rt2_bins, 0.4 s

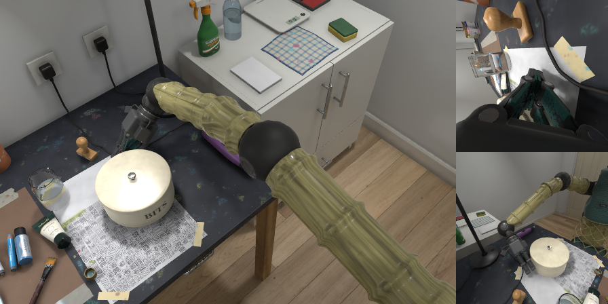R 1034 -87 801, 3 78 -63, -37 -57 -73, 0. Camera 253 123 1750, 48 -38 -79, -65 -76 -4

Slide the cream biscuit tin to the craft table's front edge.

0 88 132 128 128 128 128 254
